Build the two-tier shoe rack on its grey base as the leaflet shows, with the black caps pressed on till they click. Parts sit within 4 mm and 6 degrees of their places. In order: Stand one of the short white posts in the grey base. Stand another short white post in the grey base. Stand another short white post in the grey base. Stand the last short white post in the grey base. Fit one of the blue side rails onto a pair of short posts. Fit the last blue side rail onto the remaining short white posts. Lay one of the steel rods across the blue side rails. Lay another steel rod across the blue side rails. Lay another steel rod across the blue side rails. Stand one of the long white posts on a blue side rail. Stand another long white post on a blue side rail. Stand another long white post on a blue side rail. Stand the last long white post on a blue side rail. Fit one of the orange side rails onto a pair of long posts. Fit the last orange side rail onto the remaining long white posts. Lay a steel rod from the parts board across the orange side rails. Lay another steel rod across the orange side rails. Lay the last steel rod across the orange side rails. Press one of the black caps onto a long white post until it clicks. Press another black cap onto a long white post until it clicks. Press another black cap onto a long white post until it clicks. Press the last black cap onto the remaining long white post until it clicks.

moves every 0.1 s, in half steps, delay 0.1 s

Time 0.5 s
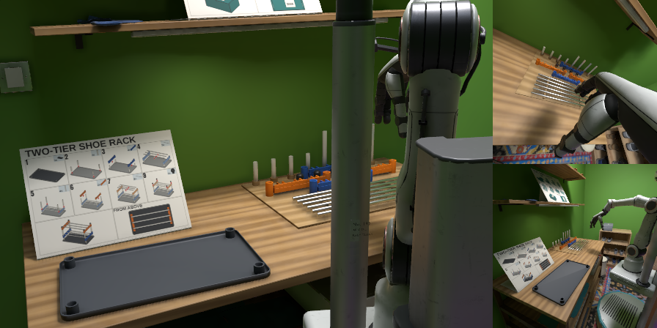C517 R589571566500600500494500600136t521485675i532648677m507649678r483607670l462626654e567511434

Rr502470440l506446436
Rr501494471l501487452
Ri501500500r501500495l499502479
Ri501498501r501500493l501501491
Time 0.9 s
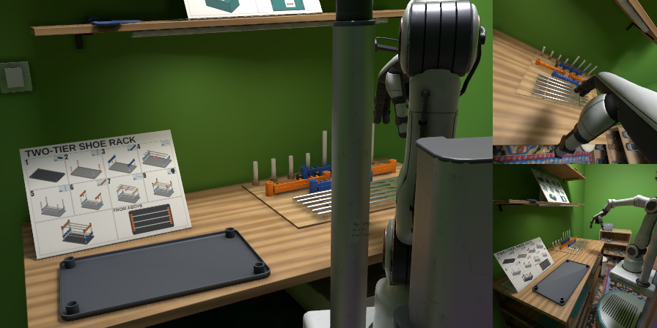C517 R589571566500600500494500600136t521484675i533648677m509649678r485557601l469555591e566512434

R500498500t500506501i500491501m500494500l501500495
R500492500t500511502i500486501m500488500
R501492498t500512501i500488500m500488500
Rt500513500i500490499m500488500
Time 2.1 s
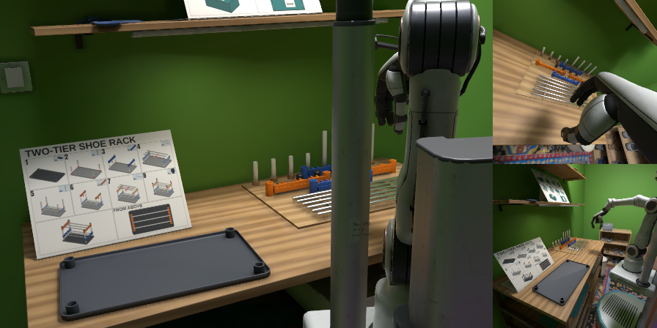C517 R589569566500600500494500600067t522520677i533606678m509610678r486557594l470555584e567511434

Rt500510500i500488500m500488500
Rt500510500i500495500m500488500
Rt500511500i500495500m500495500
Rt500507500i500499500
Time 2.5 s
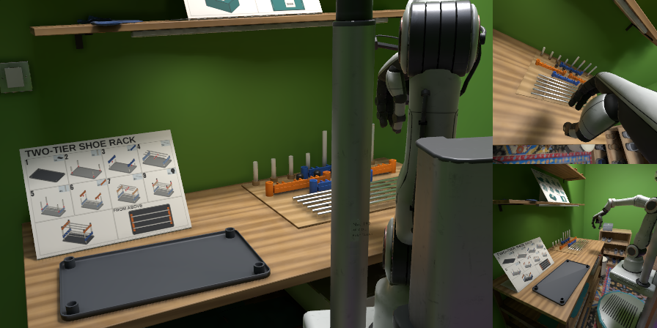C517 R589569566500600500494500600041t522532677i534594678m509594678r486557594l470555584e566512434

R500496500t500506499i500494499m500496499r500500498l500500499
R500486500t500501500i500499500m500499500r500500499l501500500e500484500
R501472498t500502500i500499500m500499500e500466500
R501460498t501512497i499496499m500496498r499500498l500500498e500456500
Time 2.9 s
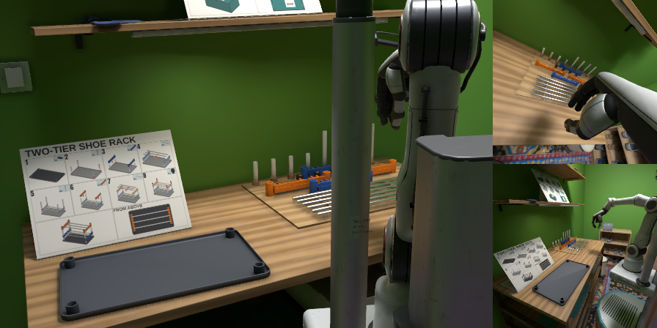C517 R589567566500600500494500600031t522538677i534590678m509592678r486557593l470555584e567510434

R501450498t500503500i500501500m500499500r500500501l500500501e499456502
R500448500r500500501l500500501e501458502
R502458501e499460502
R502464501e499460502
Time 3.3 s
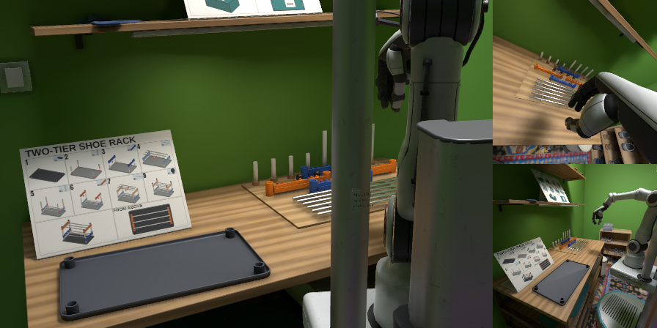C517 R589556566500600500494500600027t522542676i533591678m509591678r486557594l470555585e566501434

R501464498e500460500
R501464498e500460500
R501462498e500460500
R500462500e500460500
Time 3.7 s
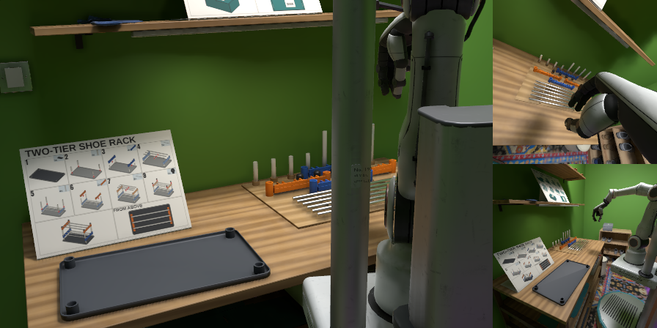C517 R589547566500600500494500600028t522542677i533591678m509591678r486557594l470555585e566492434

R500464500e500460500
R500464500e500460500
R501464498e500460500
R501472498e500460500
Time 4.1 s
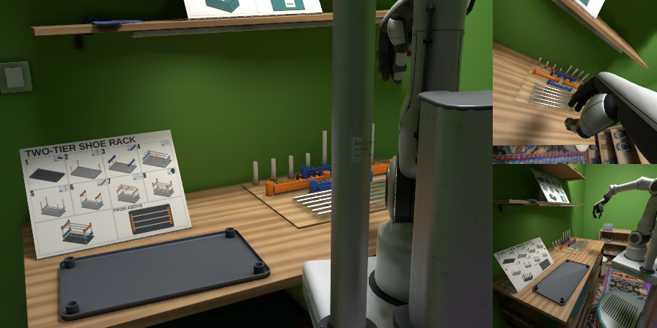C517 R589539566500600500494500600028t522542677i533591678m509591678r486557594l470555585e567484434

R501486498e500470500
hold
R500502500
hold
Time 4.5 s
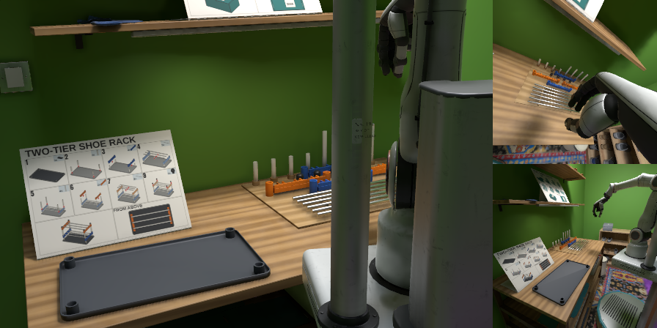C517 R589536566500600500494500600028t522542677i533591678m509591678r486557594l470555585e566477434

hold
hold
B501498504
B505494516
B511488533
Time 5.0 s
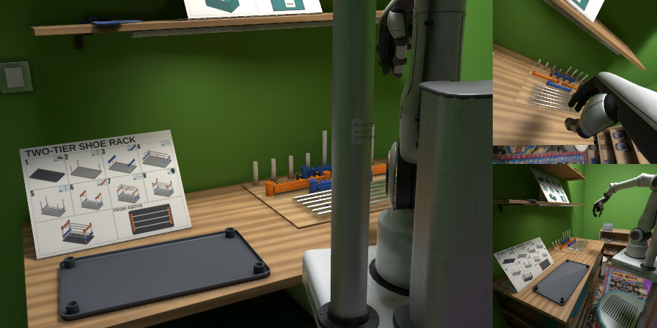C517 R588536566500600500494500600028t522542677i533591678m509591678r486557594l470555585e567478434

B516482548
B520478558
B522476565
B522476565
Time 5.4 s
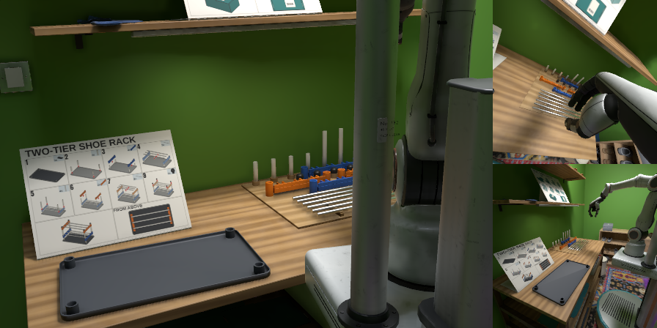C517 R577536574500600500480500598028t522542677i533591678m509591678r486557594l470555585e573478440

B520478561
B517482551
B512487537
B507493521
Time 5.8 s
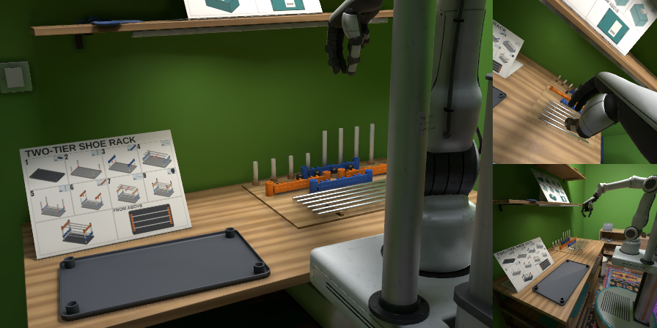C517 R560536583501600500463501593028t522542677i533591678m509591678r486557594l470555585e580478450

R501500496
hold
hold
hold
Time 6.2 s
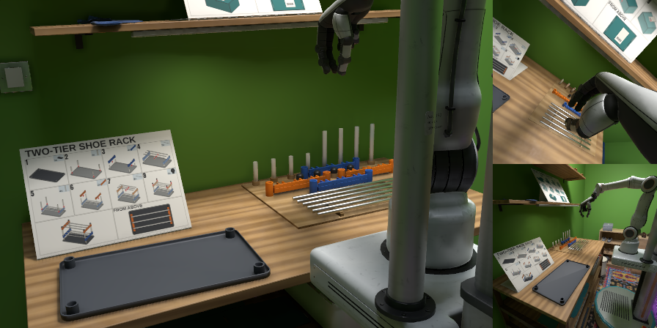C517 R556536584501600500460501591028t522542677i533591678m509591678r486557594l470555585e581478452

hold
R490520520502504501500
R477538541502508501500
R466556563504512499500
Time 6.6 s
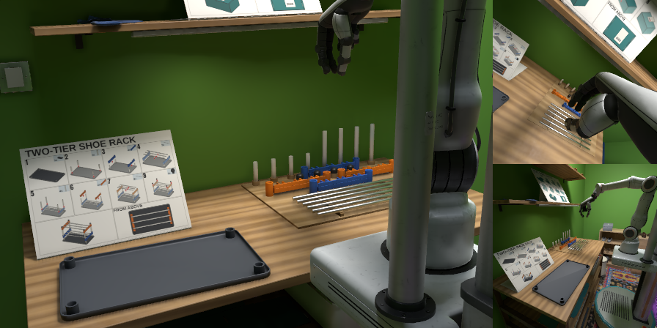C517 R556537585500600501461500592028t522542677i533591678m509591678r486557594l470555585e581478453

R460564576506516500500
R457570579508516500500
R457570579508516500500
R457568579508516500500
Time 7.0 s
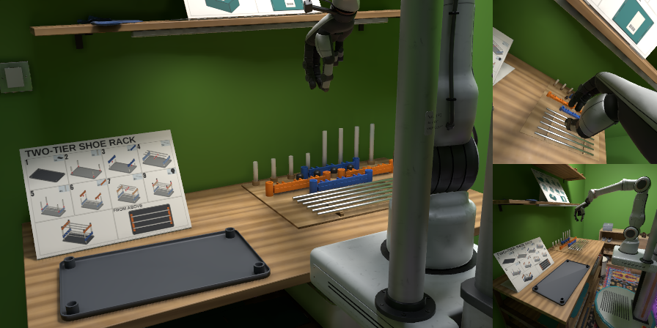C517 R547550600501600503470498595028t522542677i533591678m509591678r486557594l470555585e580477467

R457570579510518501500
R457570579510518501500
R455570578510516501500
R455566578510516501500
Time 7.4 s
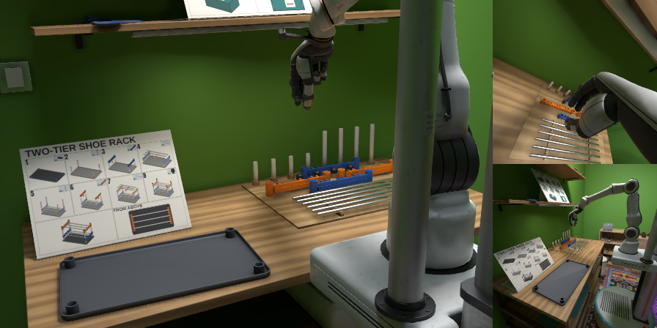C517 R538564617501600506483494598028t522542677i533591678m509591678r486557594l470555585e575479485

R457568579510516501500
R459568579510516501500
R457568579510516501500
R457566579510516501500
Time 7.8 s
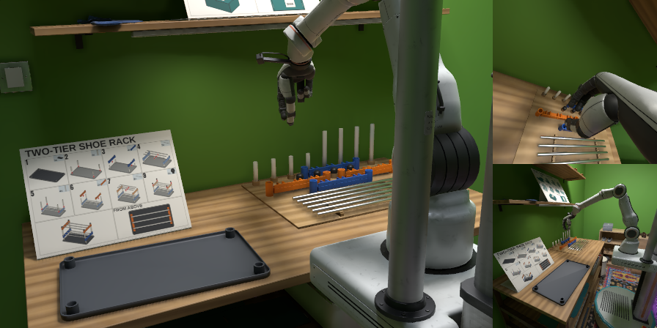C517 R528579635502599510494490599028t522542677i533591678m509591678r486557594l470555585e567486503

R455568578510516501500
R457568579510516501500
R457566579510516501500
R457566579510516501500
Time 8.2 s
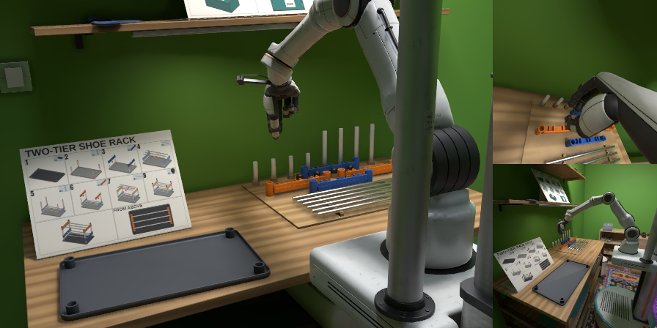C517 R518594652503599514506485599028t522542677i533591678m509591678r486557594l470555585e558499520

R455568578510516501500
R458568575510516501500
R464564569510514501500
R472560550508510500500
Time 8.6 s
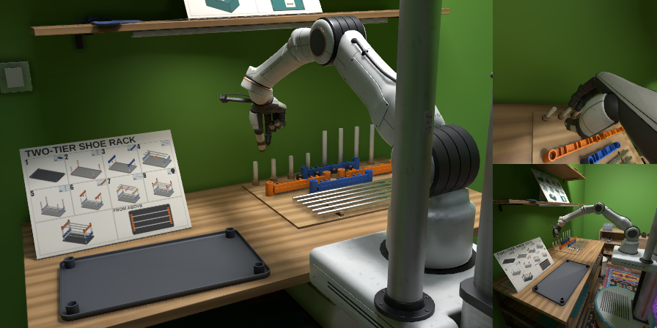C517 R508608669504598518518481597028t522542677i533591678m509591678r486557594l470555585e548520535

R483554528506506500500
R494534513
R501514504
hold
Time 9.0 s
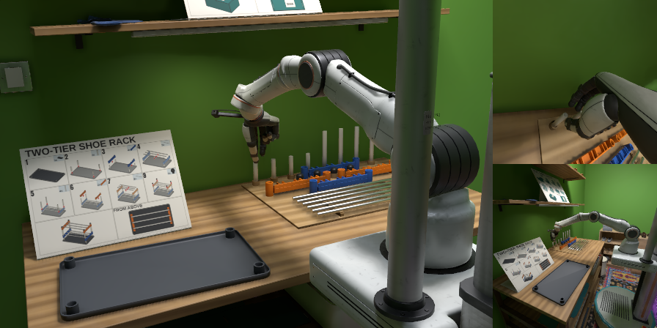C517 R504619676505598521523479595028t522542677i533591678m509591678r486557594l470555585e543535541

hold
R496514501
R489530501
R490542499
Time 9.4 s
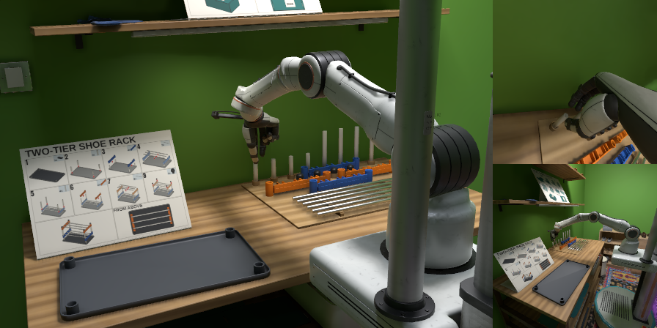C517 R504620677505598522523478595028t522542677i533591678m509591678r486557594l470555585e543536541

R496538499502500501500t500503500i500498500m500498500
R501534498t500505500i500495500m500495500
R503530497t500505500
R502520499t500505500i500495500m500495500
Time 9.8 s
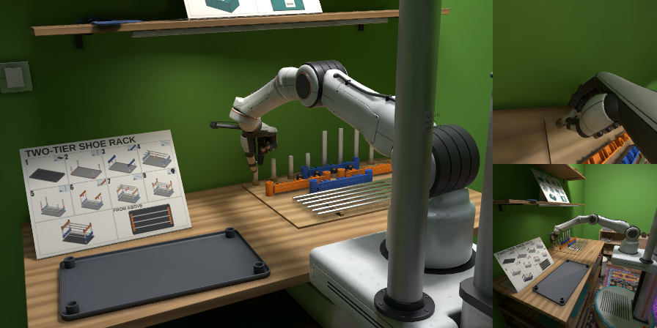C517 R502628677505597522523478595024t522544677i534589678m509589678r486557594l470555585e542541542

Rt500504500i500495500m500495500
Rt499504500i500495500m500495500
Rt499504500i500495500m500495500
Rt500505500i500495500m500495500
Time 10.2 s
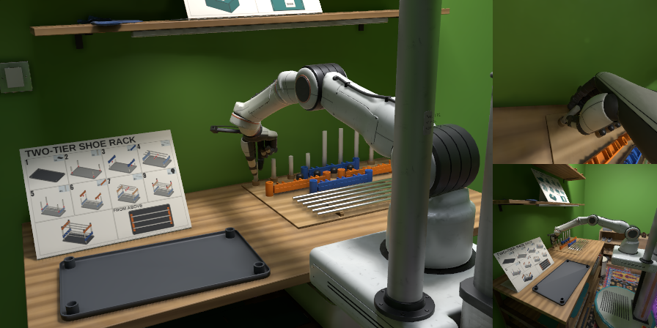C517 R502631677505597522523478595013t522549677i534584678m509583678r486557594l470555585e542543543

Rt500500499i500495500m501500500
Rt500502499i500499499m500499499
R501498498t501507498i499498499m500497498r500500498l500500499
R501484498t501511497m500495498r500500496l501500496
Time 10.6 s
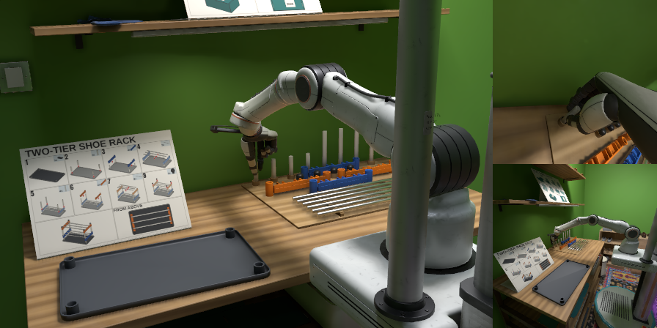C517 R502631677505597522523478595008t521550677i534579678m509581678r486557594l470555585e542542543

R501466498t501508498m500496499r500500496l501501496
R503460497i499496499r500500496l501501496
R503468497r500500496l501501496
R502484499t500508498r500500496
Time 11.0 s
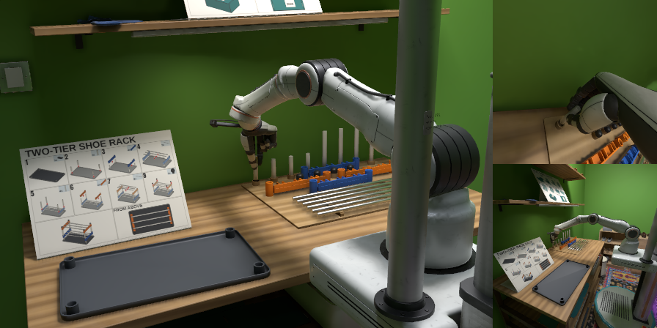C517 R502625677505597522523477595007t522552676i533580678m509580678r486557590l470556580e542539542

R501494498r500501496l500501497
Rm500496498r499501496l500501497
Rr499501496l500501497
Rr499501496l500501497
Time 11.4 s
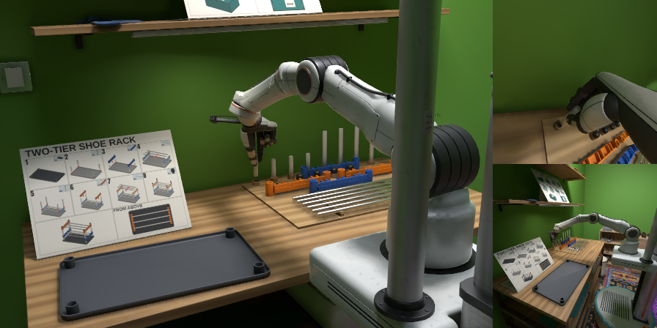C517 R502623677505597522523478595006t521552677i533579678m509580678r486558584l470557576e542538541

Rt501509497
Rr500502498l500501498
R503498497
Ri499496498r500502499
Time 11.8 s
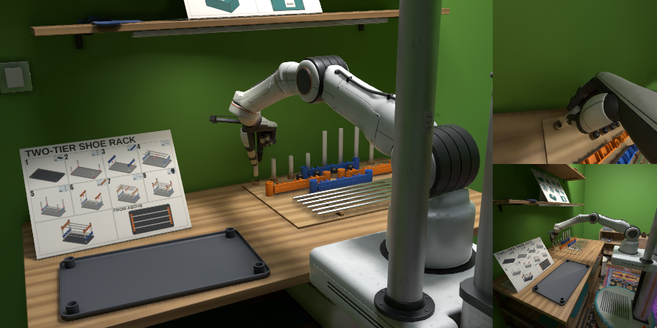C517 R502623677505597522523478595006t522552676i533579678m509580678r486559581l469559573e542538541

Rm499495498r499502499
R501502498t500510497
hold
R499500483500498500500
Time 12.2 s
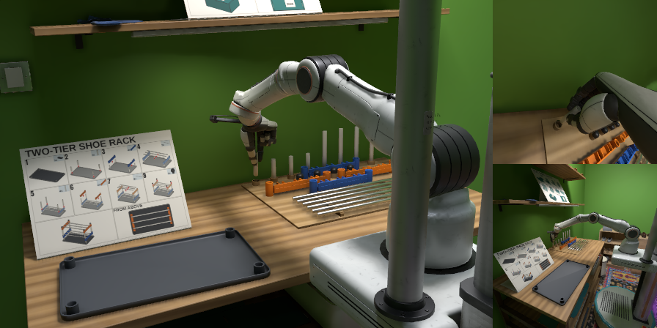C517 R502622676505597522523478595006t521552676i533579678m509580678r486561580l469559572e542538541

R495498456500496500500
R489494428500492500500
R483494405501490498500
R483496392501490498500
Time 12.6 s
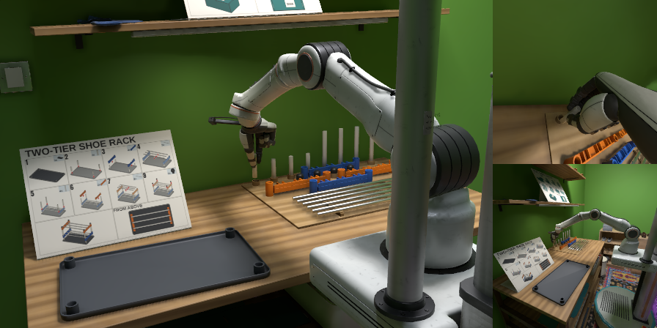C517 R501622670504597522521477595006t521552676i533579678m508580678r485561580l469559572e542527537

R482498388498488499500
R484498390496488499500
R482498390496488499500
R482498390498490499500
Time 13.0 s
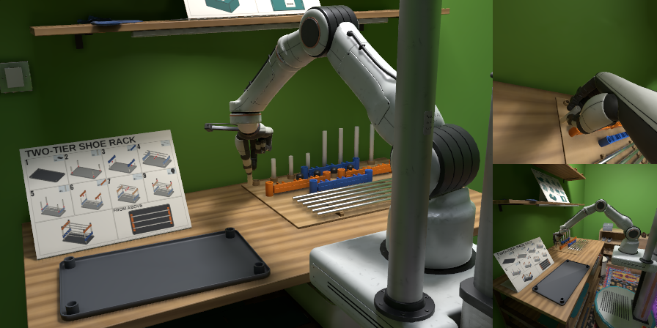C517 R496621644503597523511476597006t521552676i533579678m508580678r485561580l469559572e543509524

R482500390498488499500
R482500390496488499500
R483498392496488499500
R484498390496488499500
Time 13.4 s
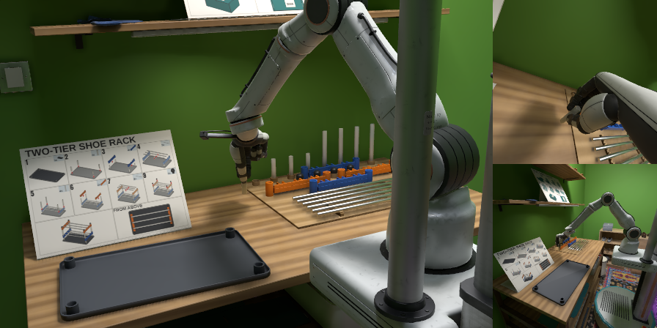C517 R492620621501597524502476597006t521552676i533579678m508580678r485561580l469559572e545498512

R484498390496488499500
R482498390496488499500
R481498392496488499500
R482500394498490499500
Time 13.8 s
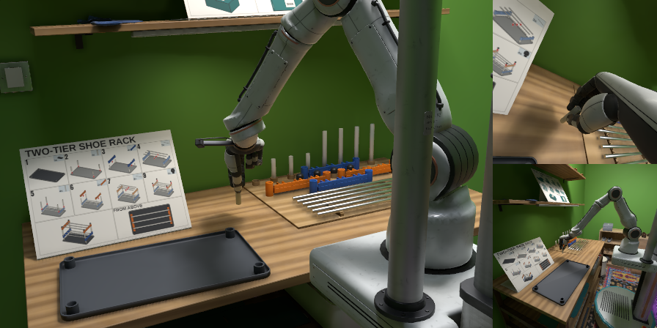C517 R488619597499597523493477597006t521552676i533579678m508580678r485561580l469559572e547490499

R482504394498490499500
R485514412496490499500
R490530443496492499500
R496532474
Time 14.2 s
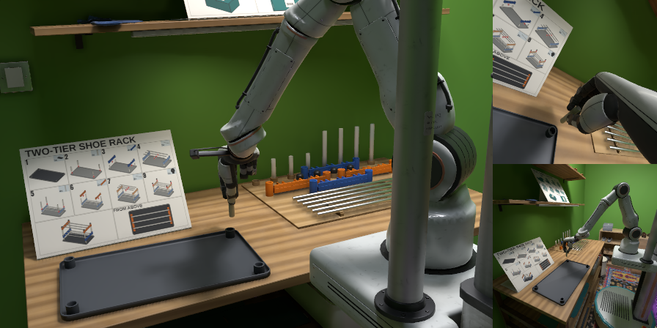C517 R484619575498597523485477596006t521552676i533579678m508580678r485561580l469559572e549486490

R499520489
hold
hold
hold
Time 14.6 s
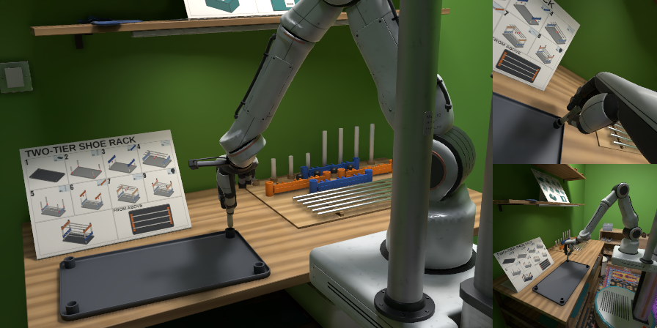C517 R484624571498598522484478596006t521552676i533579678m508580678r485561580l469559572e547487490

hold
hold
R501502502
hold
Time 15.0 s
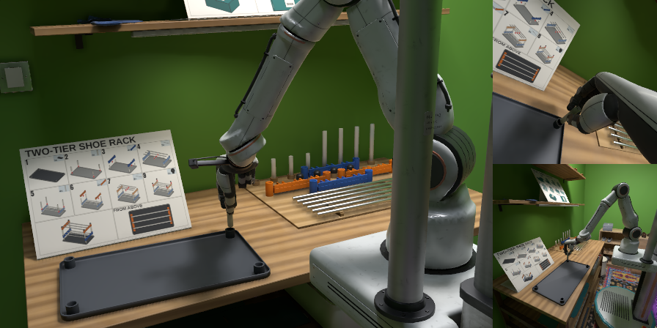C517 R484624571498598521484479596006t521552676i533579678m508580678r485561580l469559572e547487490

hold
R504500499
hold
hold
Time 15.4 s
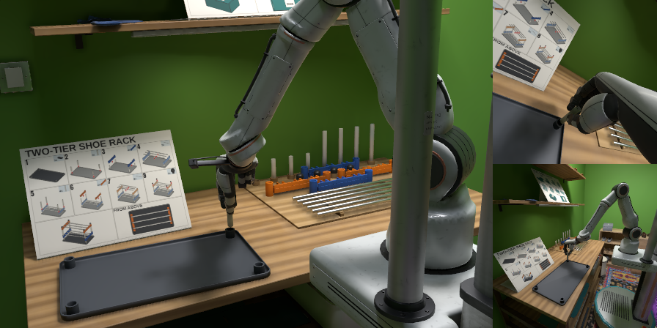C517 R484624571498598521484479596006t521552676i533579678m508580678r485561580l469559572e547487490

R501504498499500502500
R499508496
R501522498
R501534498
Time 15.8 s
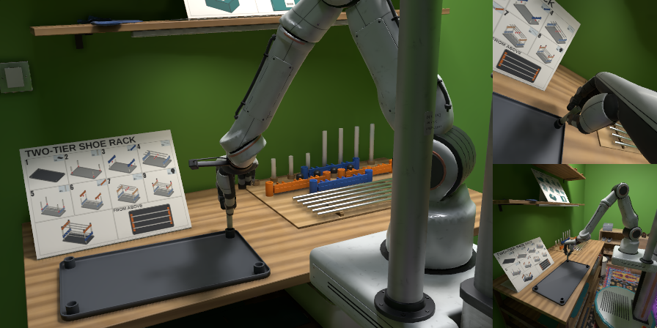C517 R483624571497598521484479596006t521552676i533579678m508580678r485561580l469559572e546487490

R502536501
R502528499
R502516499
hold
